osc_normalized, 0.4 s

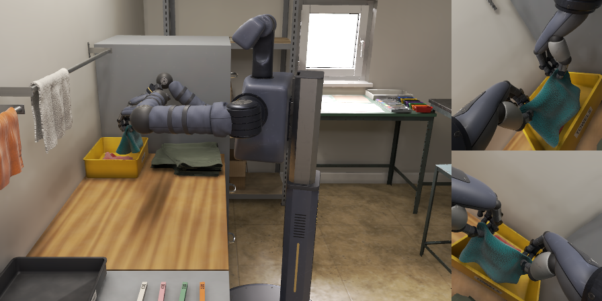R 649 -271 200, 11 16 -98, 94 30 15, 5, tips 17 42 122, 21 61 125, 4 61 124, -13 57 121, -27 59 109. L 624 -156 199, 32 -10 -94, -92 20 -33, 7, tips 16 -40 122, 21 -62 125, 4 -62 125, -13 -59 121, -28 -59 109. Base. Camera -162 1494 731, 21 -92 -33, -97 -22 1

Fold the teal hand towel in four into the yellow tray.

[0.001, 0.003, -0.002, 0.000, 0.000, 0.000, 1.00, 0.000, 0.000, 0.000, 0.000, 0.000, 0.000, 0.000, 0.000, 0.000, 0.000, 0.000, 0.000, 0.000, 0.000, 0.000, -0.001, -0.003, -0.002, 0.000, 0.000, 0.000, 1.00, 0.000, 0.000, 0.000, 0.000, 0.000, 0.000, 0.000, 0.000, 0.000, 0.000, 0.000, 0.000, 0.000, 0.000, 0.000, 0.000, 0.000, 0.000]
